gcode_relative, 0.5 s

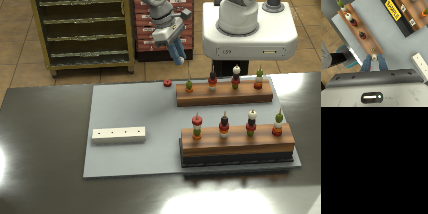R 428 -207 1069, 16 34 -93, 91 -42 0, 21. Camera 1651 -162 1930, -75 -7 -65, -6 100 -4

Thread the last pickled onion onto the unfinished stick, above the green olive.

G91 G1 X0.6 Y24.0 Z-7.5 A0.0 B0.0 C0.0 S18.9
